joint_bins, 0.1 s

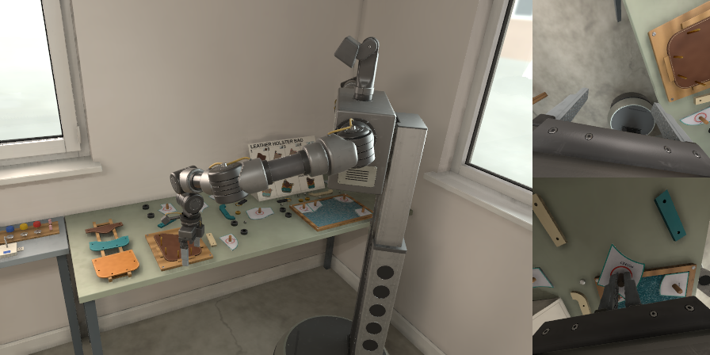R joints -3 93 -116 109 30 -13 39, -51 -591 89, 0 0 -100, -67 74 0, 11. L joints 75 27 -97 71 -73 -8 133, 577 258 132, 0 0 -100, 0 -100 0, 110. Torso joints 838. Base. Camera 157 1405 970, 13 -90 -41, -98 -17 5

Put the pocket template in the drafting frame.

129 127 129 135 127 120 154 0 128 128 128 128 128 128 128 255 128 128 128 128
